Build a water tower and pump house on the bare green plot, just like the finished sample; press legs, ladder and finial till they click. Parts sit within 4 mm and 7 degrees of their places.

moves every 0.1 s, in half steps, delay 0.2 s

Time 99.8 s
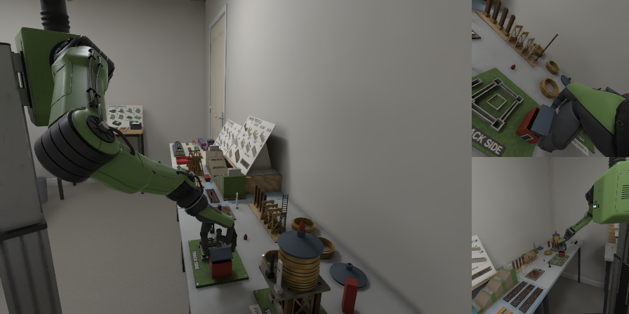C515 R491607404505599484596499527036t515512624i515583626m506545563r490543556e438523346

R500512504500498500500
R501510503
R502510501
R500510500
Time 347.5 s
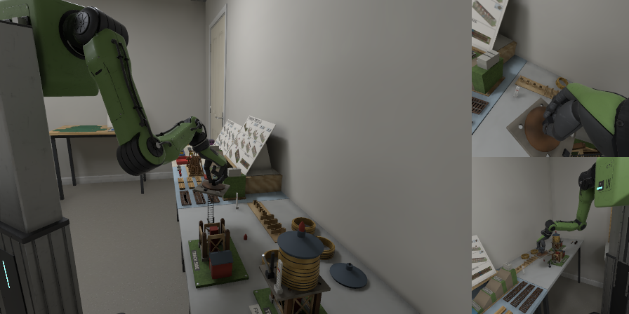C515 R484579472494600505600506496008t515535624i524558625m506557625r490543556e445537399

R520460420491536486500
R517470417492536485500
R516476419492536485500
R513482419492536485500
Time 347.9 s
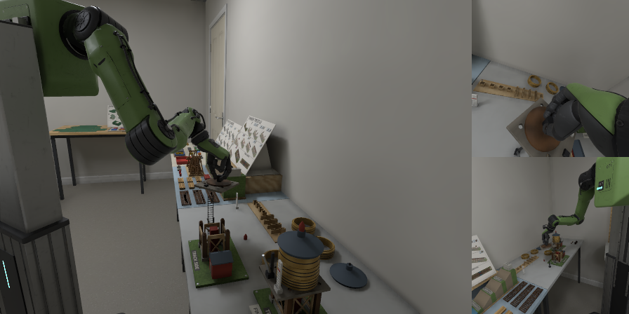C515 R488572457504600501596496473008t515535624i524558625m506557625r490543556e454526389

R512490423494536483500
R509500429497536486500
R505508436498534487500
R501518446501532490500
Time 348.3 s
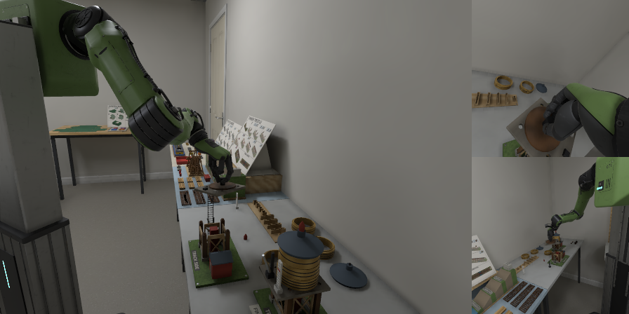C515 R490570441515599494585484449008t515535624i524558625m506557625r490543556e458517383

R497528456503530494500
R491542466507530498500
R485552478510530501500
R480562484511528503500
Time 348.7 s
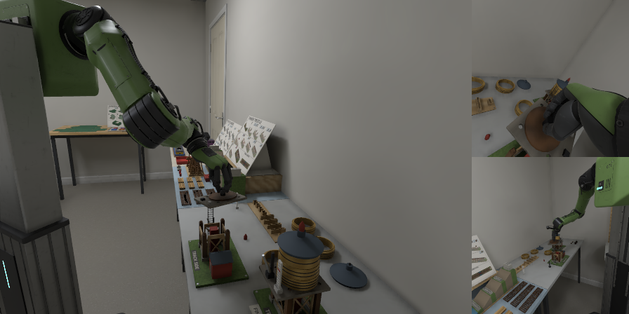C515 R490576431518598493570482431008t515535624i524558625m506557625r490543556e455517380

R476566488513528504500
R479556491510522504500
R486540495507516501500
R493518499504508501500
